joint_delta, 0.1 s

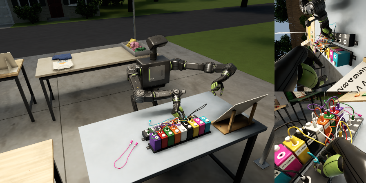R joints 75 10 -91 94 19 -101 162, 581 5 64, 68 31 -66, 41 -91 -1, 0, tips 16 35 124, 16 56 125, 6 45 64, -10 42 57, -22 41 52. L joints 88 49 -64 65 123 -78 -112, 608 259 240, 65 -29 -70, 41 91 0, 13, tips 15 -27 124, 16 -66 126, 7 -44 74, -10 -40 66, -21 -39 59. Torso joints 362. Base. Camera 1524 -659 935, -83 27 -49, 33 94 -4

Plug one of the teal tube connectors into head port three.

R484496505490486505493500t503532485i506469483m500500499r500500499l500500499 L500498500496500499499501t500499500i500500500m500500500r500500500l500500500 B500500500
